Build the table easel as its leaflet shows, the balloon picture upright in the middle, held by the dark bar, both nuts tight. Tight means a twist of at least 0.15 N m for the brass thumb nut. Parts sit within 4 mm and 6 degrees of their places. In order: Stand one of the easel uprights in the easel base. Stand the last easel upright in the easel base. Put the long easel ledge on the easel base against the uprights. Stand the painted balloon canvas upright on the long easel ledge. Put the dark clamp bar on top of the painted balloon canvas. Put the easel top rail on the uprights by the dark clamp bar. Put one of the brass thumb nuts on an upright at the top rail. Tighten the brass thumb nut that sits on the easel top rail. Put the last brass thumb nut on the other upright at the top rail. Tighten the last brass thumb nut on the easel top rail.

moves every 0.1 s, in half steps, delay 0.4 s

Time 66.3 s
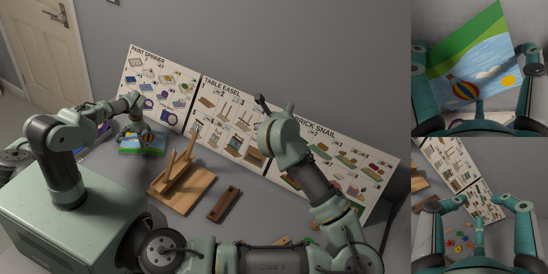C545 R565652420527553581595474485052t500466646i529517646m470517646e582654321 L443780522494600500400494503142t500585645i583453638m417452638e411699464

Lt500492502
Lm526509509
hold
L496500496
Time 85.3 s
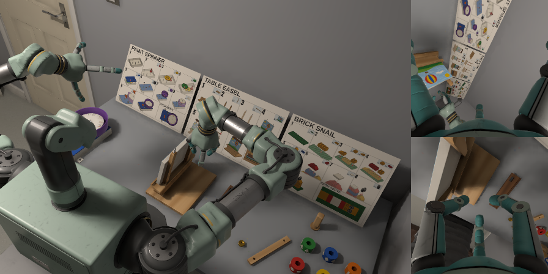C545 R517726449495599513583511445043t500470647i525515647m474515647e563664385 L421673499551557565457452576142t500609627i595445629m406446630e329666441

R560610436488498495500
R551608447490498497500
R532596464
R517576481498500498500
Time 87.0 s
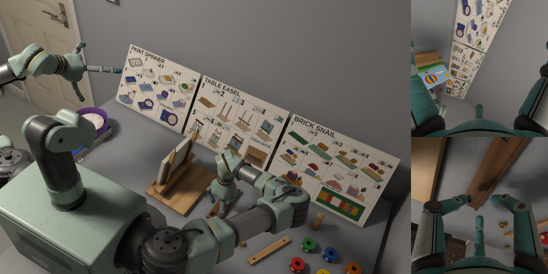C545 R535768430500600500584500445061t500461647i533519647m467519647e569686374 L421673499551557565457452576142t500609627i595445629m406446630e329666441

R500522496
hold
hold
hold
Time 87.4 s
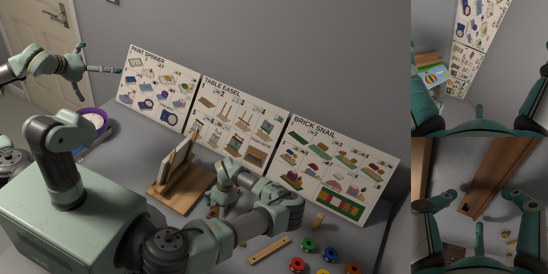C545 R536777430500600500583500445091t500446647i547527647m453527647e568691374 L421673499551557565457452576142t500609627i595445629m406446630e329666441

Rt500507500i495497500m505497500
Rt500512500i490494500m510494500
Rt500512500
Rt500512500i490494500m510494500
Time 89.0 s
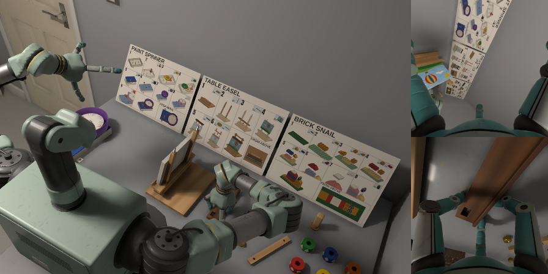C545 R536779430500600500584500445047t500462647i519520643m480519644e567692374 L421673499551557565457452576142t500609627i595445629m406446630e329666441

R498426498502500506500 L576448441457502461500t500487509i491505507m508505507
R492404497505496520500 L586440432449502459500t500490507i489506508m511507508
R484386497510490533500 L590436430447502457500t500490506i490506507m512507507
R476370496515486547500i494486495m504485496 L592436430443504462500t500491505i490506506m513507505
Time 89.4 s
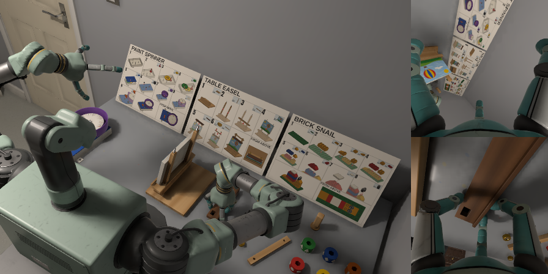C545 R536776430500600500584500445043t500461647i518518643m484518643e568689374 L425670496555558560454462580142t500598636i584451637m416452638e331665444

R472364498520482557500 L594438430441504464500t500492503i490506503m511506502
R468364496522482561500 L594438430440504466500t500494502i491505502m510506501e578488551
R468364498524482563500i496485495m502484495 L592438430440504468500t500494500i489507500m510506500e583490549
R468364498526484562500 L592440430438504472500t500494500i490506500m510506500
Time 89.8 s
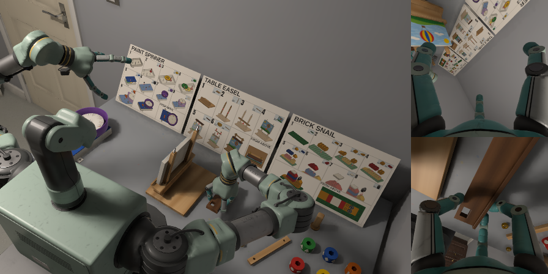C545 R533758430484599504585516449040t500461647i513518642m488518642e574682367 L440660485570558542450499586142t500585645i573458645m429459646e341664452

R466364498528484562500 L592438430436504474500t500492500i490506500m510506500
R466364498528486560500i494486495m505486495 L592440432434506478500t500490500i490506500m510506500
R466366498530486560500 L592440432435506480500t500490500i490506500m510506500
R466366496532488560500 L592440432435508484500t500491500i490506500m510505500
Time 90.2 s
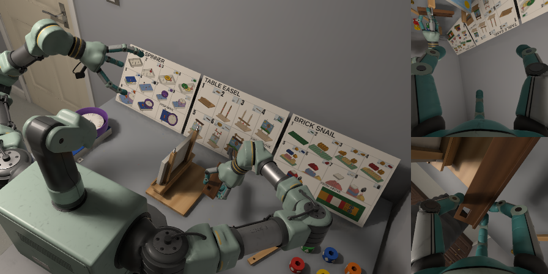C545 R526736430451586513578550462040t500461647i513518642m488518641e578679356 L456650473581555520455538581126t500576646i560466647m442467647e354662461

R464368496532488560500 L592440430435508486500t500491500i491505500m504502500
R464368496534490560500 L594446432437510490500t500491500i496502500m504502500
R462368499534492560500 L594456436443508492500t500491500i497502500
R462368499534494560500 L585478448460506497500t500490500
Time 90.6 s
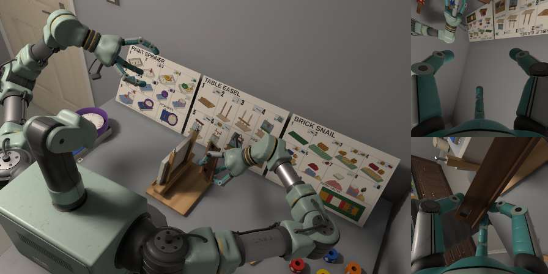C545 R520713431424561520558579478040t500461647i513519642m488518641e580681350 L472640461588548498463570561100t500564647i548472647m454473647e371661467

R460368499534496560500 L568496465478504497500t500499500i493504499m506503499
R460368499536498560500e485546515 L541506481492502499500i499500500m501500500
R458368499536500558500 L517506491t500499500i498501500m501501500
R458366499536500558500 Lt500496500i502499500m498499500
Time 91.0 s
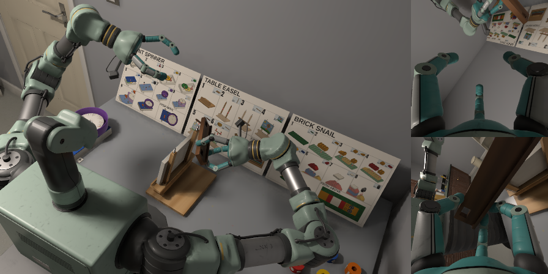C545 R514690431407528525528596498040t500461647i512519642m488518641e579687348 L488633450589540479469588536086t500553647i544475647m457475647e390661471

R456368499536502558500
R462382499531504552500
R468404500525504544500 Lt500499500i501499500m499500500
R480436499516502529500
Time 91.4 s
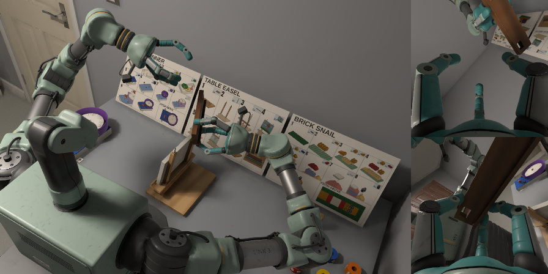C545 R507667431404491525495598518040t500461647i512519642m488518641e577694350 L494634448589539476470589533082t500552647i541476647m459476646e395662471

Ri496485495
R494488496
hold
hold
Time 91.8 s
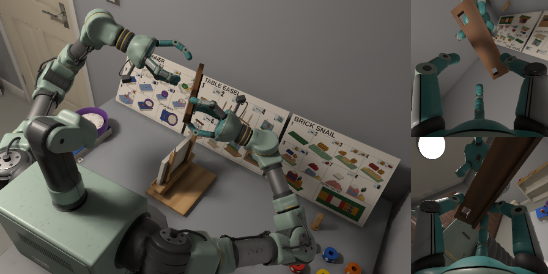C545 R502649431410462523471590533040t500461647i512519641m488518641e572704357 L493634448589539476470589533082t500550647i542476646m458476646e395662471

hold
hold
hold
R496498500 L496498498
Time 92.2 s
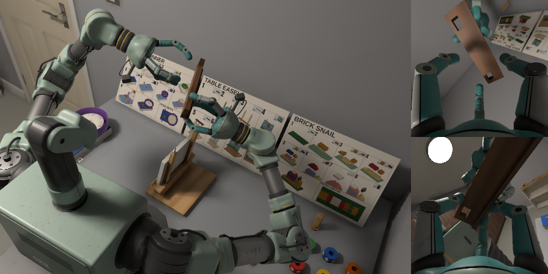C545 R502648431411460523469589534039t500461647i512519641m488518641e571705357 L493634448589539476470589533082t500549647i542475646m458476646e395662471

R492498501 L492498501
hold
L494498498
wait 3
L511506489501488492500
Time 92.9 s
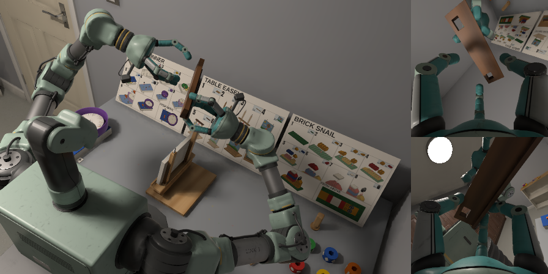C545 R501648431411460523469589534039t500461647i512519641m488518641e571705358 L493634448589539476470589533082t500549647i542475646m458476646e394662471

Rt500526491i497484496m505485495 L523514482503478484500
L533518480503478482500
L537514482
L539512487502494494500
L539510489
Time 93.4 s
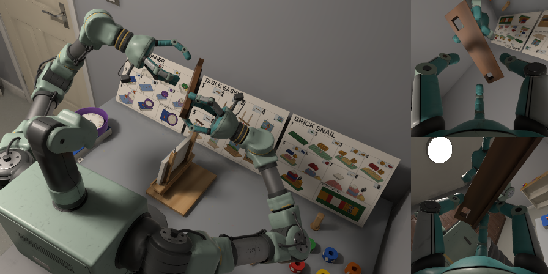C545 R501648431411460523469589534039t500461647i512519641m488518641e571705358 L493634448590538477470590533082t500549647i542475646m458476646e394663471

L528508494
L514502495
hold
hold
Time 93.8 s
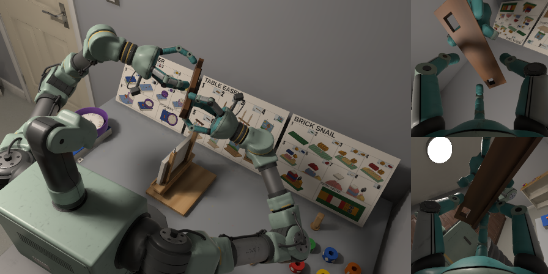C545 R501648431411460523469589534039t500461647i512519641m488518641e571705358 L500637446594531487474591531082t500549647i542475646m458476646e398667471

hold
hold
Lt500492500i493504500m507504500
Lt500488500i490506500m511506500
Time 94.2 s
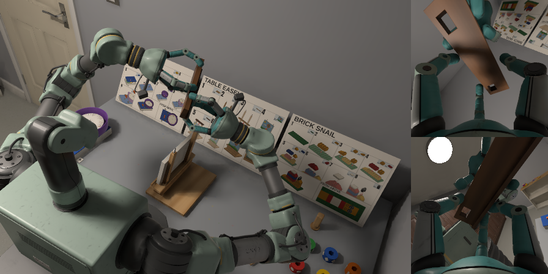C545 R501648431411460523469589534039t500461647i512519641m488518641e571705358 L503638445594531488474591531082t500549647i542475646m458476646e400667471

Lt500488500i490506500
Lt500491500i490506500m510506500
Lt500502499m510506500
Lt500502499i502500500m510507500
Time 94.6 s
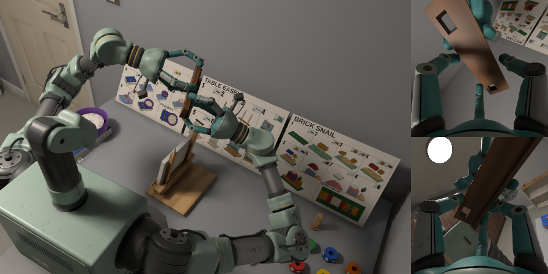C545 R501648431411460523469589534039t500461647i512518641m488518641e571705358 L503638445594531488474591531071t500543647i538478646m462479646e400667471

Lt500493499i497503499m502503499
Lt500483497i489508496m506506497
Lt500476494i480512492m513510493
Lt500477493i481514492m515514492
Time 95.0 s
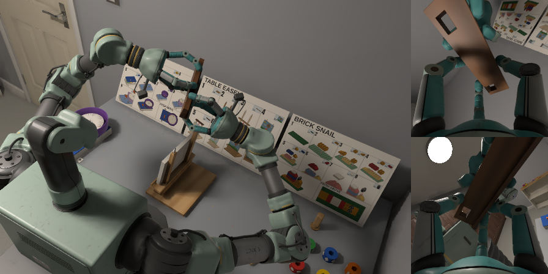C545 R501648431411460523469589534039t500461647i512519641m488518641e571705358 L503638445594531488474591531059t500544647i530481647m472482647e400667471

Li488514494m514515493
Lt500479494i494514496m508515494
Rt500520494i496491497m506493496 Li498515497m504515496
Rt500507498i499496499m501496499 Li498516497m503516496
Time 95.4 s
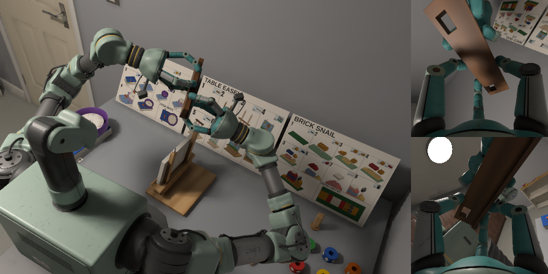C545 R501648431411460523469589534039t500461647i512518641m488518641e571705358 L503638445594531488474591531048t500540647i521482644m478482645e400667471

Rt500499500i501500500m499500500
Rt500497500i502500500m497500500 Li499516497m501516497
Rt500497500i503501500m497501500
Rt500496500i504501501m496501501 Li491511495m510511495
Rt500489500i522509504m478509504
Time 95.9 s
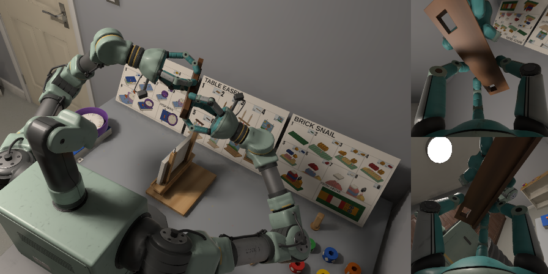C545 R501648431411460523469589534041t500460647i512520641m488519641e571705358 L503638445594531488474591531046t500541647i519483644m480483644e400667471

Rt500491500i529511504m471507505
Rt500496500i526504504m477504504
Rt500501500i513499502m488500502 Li495511496m504511496
Ri504496501m496498501
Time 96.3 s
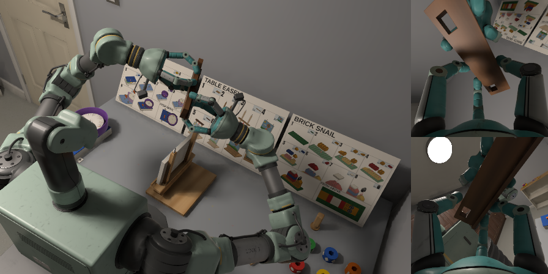C545 R501648431411460523469589534053t500454647i518522643m482522642e571705358 L503638445594531488474591531045t500541647i518483644m482483644e400667471

Rm498499500
Li497512497m502512497
hold
R500500496
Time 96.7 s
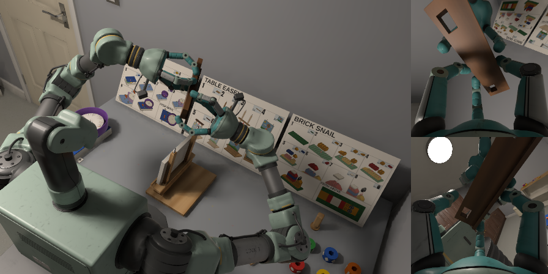C545 R501648431411460523469589534083t500450647i543525647m458525647e571705358 L503638445594531488474591531041t500541647i515483642m486483642e400667471

R516506493
R537514488500502500500 Lm501513498
R561520482500504500500e515498455
R579518475496508496500e522488442
R588496472487520489500e539456419 Li498513497m502514497
R592470470479534481500e548426401
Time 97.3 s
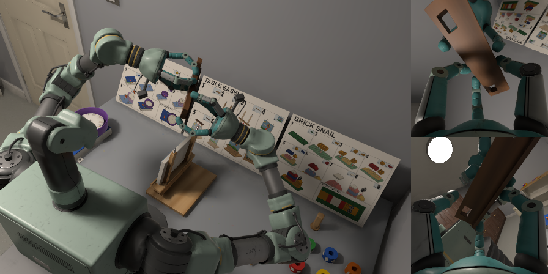C545 R503649431411460523469589534082t500450647i543525647m458525646e571705356 L503638445594531488474591531041t500541647i515483642m485483642e400667471

R586448470474544476500e551398388
R580440471470550472500e543382385
R574448473470550472500e531378388
R575462475468552472500e517388393 Li499514497m501514497
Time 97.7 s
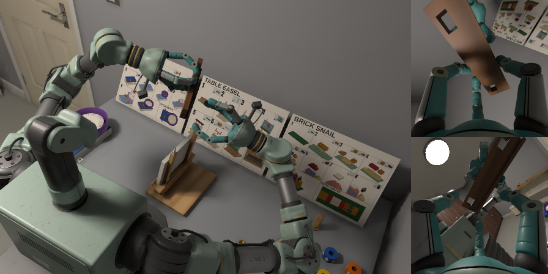C545 R518651427412466534476592531082t500450647i543525647m458525646e577700343 L503638445594531488474591531041t500541647i515484642m485483643e400667471

R575480477470552472500
R573494477470552472500
R573506479470552472500
R571512477468552472500
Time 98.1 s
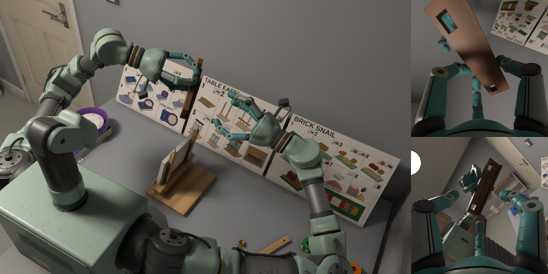C545 R532643424422487562499598519082t500450647i542525647m458525646e583680324 L503638445594531488474591531041t500542647i515484642m485484643e400667471

R571516479468552472500 Li500514497m500515497
R571520479468552472500
R571530481468552472500
R571540481468552472500
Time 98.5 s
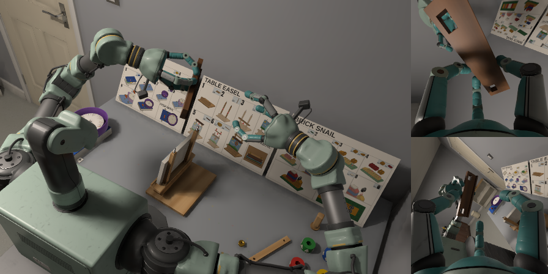C545 R545644421444511582518598499082t500450647i542525647m458525646e582668309 L503638445594531488474591531041t500542647i515484642m485484643e400667471

R571556481470554472500
R573570481470554472500
R573588481470554472500
R569596481470552472500 Li501514497m499515497
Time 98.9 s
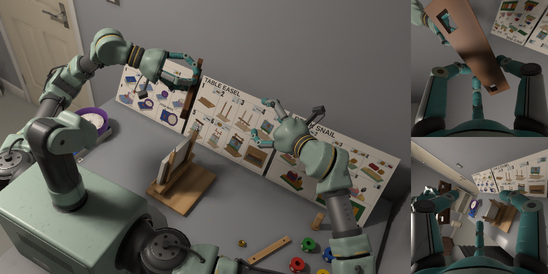C545 R558650418473534590529592474082t500450647i542525647m458525646e580664303 L503638445594531488474591531041t500542647i515484642m485484643e400667471

R559592486472544476500
R545574489479536479500
R528544494485522487500
Li502514498
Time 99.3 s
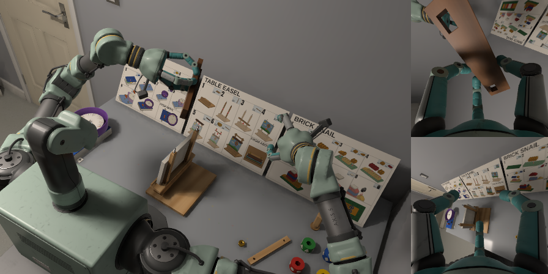C545 R570662415503549587531583453082t500450647i542525647m458525646e580664302 L503638445594531488474591531041t500542647i515484642m485484643e400667471

hold
Lt500476493m498515498
hold
hold
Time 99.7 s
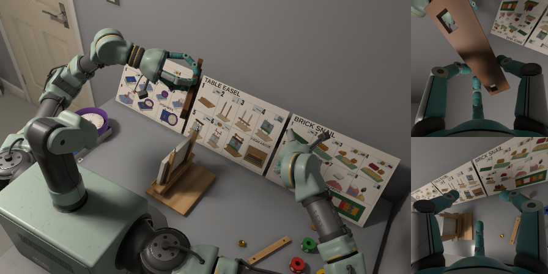C545 R579674414525557578528573437082t500450647i542525647m458525646e580665304 L503638445594531488474591531041t500542647i515484642m485484642e400667471

hold
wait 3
R496492500e500492504 L496494498i503514499m497515498e500498500
R496478500e502480504 L496480498e500484502
R496460498e500462504 L496460498e500466500
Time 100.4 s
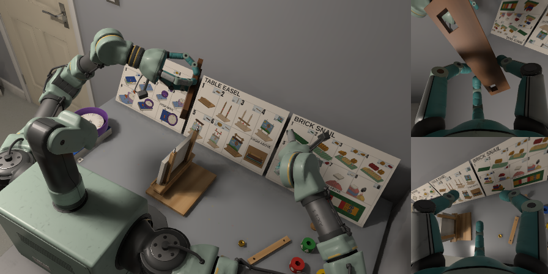C545 R579674414526558578528572437082t500450647i542525647m458525646e580665304 L503638445594531488474591531041t500542647i515485642m485484643e400667471

R496442498e502452506 L496442498e502450500
R496438498e502448506 L496438498e504446500
R496442498e502450506 L496442498e502450500
R496448498e502452506 L496446498e502452500
R496454500e500452502 L496454498e500456502
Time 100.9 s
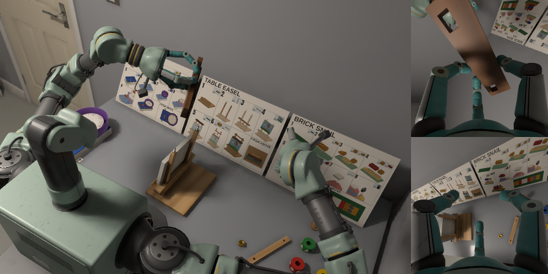C545 R579671414526558578528572437082t500450647i542525647m458525646e580660304 L503634445594531488474591531042t500543647i516485643m485485643e400662471

R496466500e502460500 L496466498m496515498e498468502
Re500474500 Le498484502
hold
hold
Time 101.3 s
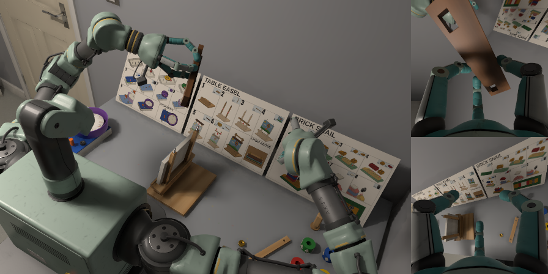C545 R579661413526558578528572437082t500450647i542525647m458525646e580651304 L503625445594531488474591531042t500543647i516485643m485485643e400653471

hold
R498494498
hold
L498498502
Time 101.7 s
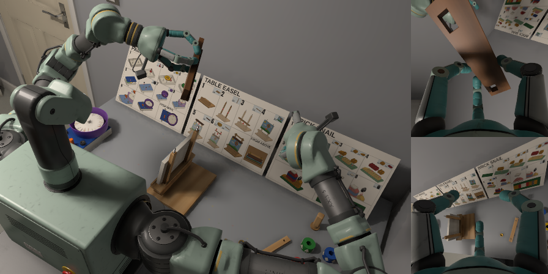C545 R579659414526557578529572437082t500450647i542525647m458525646e580648304 L503622445594531488474591531042t500543647i515485643m484485643e400651471

L508510524503500512500
L521524551508500524500
L535542580513500541500
L545554597517500551500
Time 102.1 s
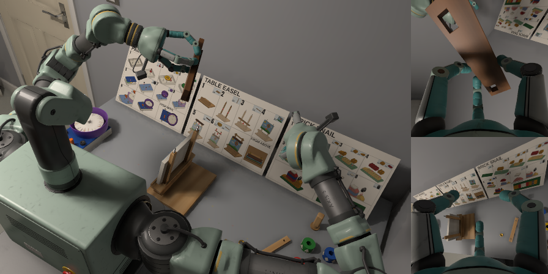C545 R579658414526558578528572437082t500450647i542525647m458525646e580648304 L503622445594531488474591531042t500543647i515485643m484485643e400651471

L545570597520500561500
L538580588520500563500t500476494i494509496m506509496
L526592566520500565500
L515602549520502565500
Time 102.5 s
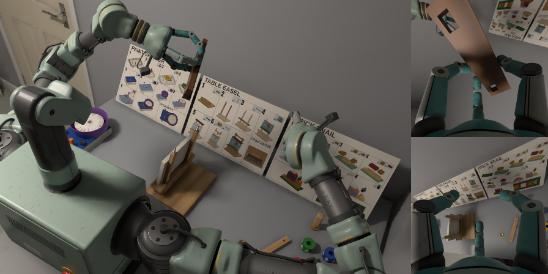C545 R579658414526557578528572437082t500450647i542525647m458525646e580648304 L508627454589545489461585535042t500543647i516485643m484485643e404644471

L508608536520502567500
L504612528518504567500t500478494i496512496m504512496
L499618516518504567500
L492624503516504567500
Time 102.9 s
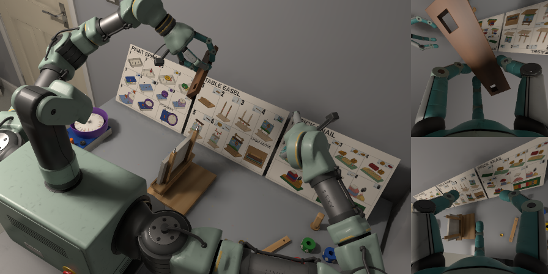C545 R579659414526558578528572437082t500450647i542525647m458525646e580648304 L514643469567574495435562544041t500541647i515483643m485483642e414632467

L483628483516504565500
L474630466514504561500
L467628452512504557500
L462626446510504553500
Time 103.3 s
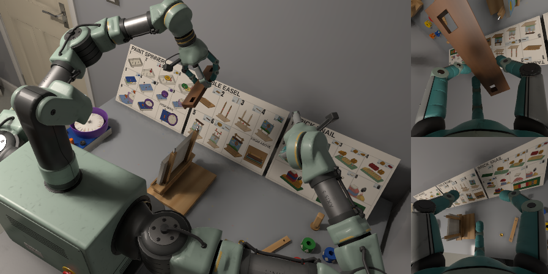C545 R579658414526558578528572437082t500450647i542525647m458525646e580648304 L514663473533594502418528551041t500541647i514483643m485483642e429627462

L467612456507502542500
L472594472504502528500
L479568487
L484550497
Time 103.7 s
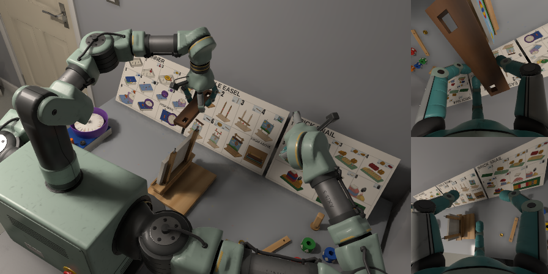C545 R579658414526558578528572437082t500450647i542525647m458525646e580648304 L510685469499600509416494554041t500541647i514483643m485483642e441630457

L490526501
L494512500500500500500
hold
hold
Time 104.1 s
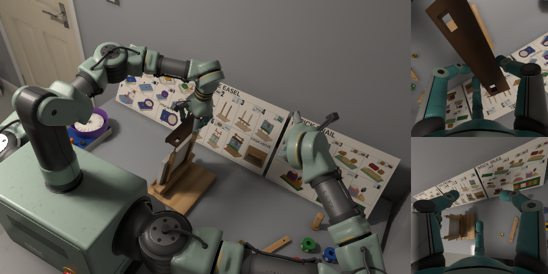C545 R579658414526558578528572437082t500450647i542525647m458525646e580648304 L505701464483598512419479554041t500541647i514483643m485483642e444636456

hold
L496496498
L496498498500500502500i496513496m503513497
L496504498500500506500
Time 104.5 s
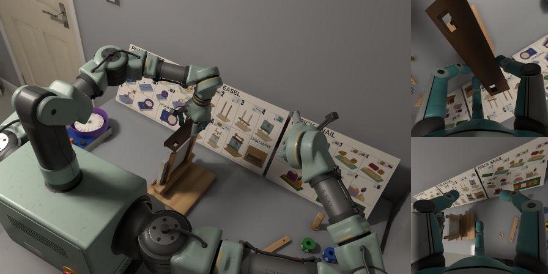C545 R579658414526558578529572437082t500450647i542525647m458525646e580648304 L505704464483598512419479554041t500541647i514483643m485483642e444637456

L498508498501498510500
L498512498501498510500i496511496m504511496
L498512498
L496512498500500504500
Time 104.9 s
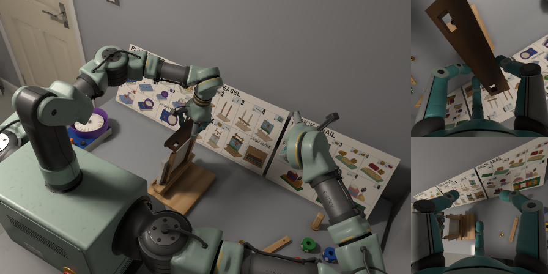C545 R579658414526558578528572437082t500450647i542525647m458525646e580648304 L505704464482598512419479554041t500541647i514483643m485483642e445637456

L494512498
L492512501502500502500
L492512501
L494512500
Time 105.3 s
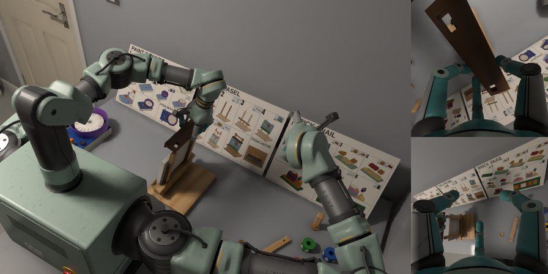C545 R579658414526558578528572437082t500450647i542525647m458525646e580648304 L505706464477597512420475554041t500541647i514483643m485483642e448639454

L494510498500500500500
L494510500
L494510500
L494512500
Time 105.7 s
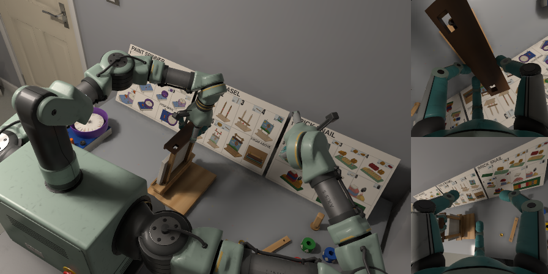C545 R579658414526558578528572437082t500450647i542525647m458525646e580648304 L504709465476596513420473553041t500541647i514483642m485483642e448640454

L494512500
L494512500
L494512500
L494512500
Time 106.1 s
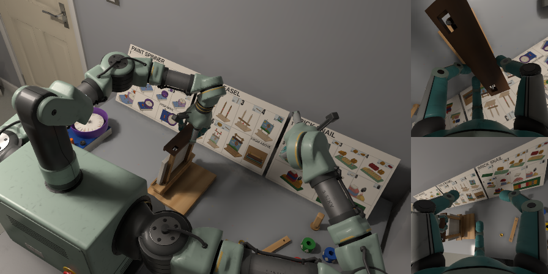C545 R579658414526558578528572437082t500450647i542525647m458525646e580648304 L504711465476596512420473553041t500541647i514483642m485483642e448642455

L494512500
L492510499
L492510499
L492512501
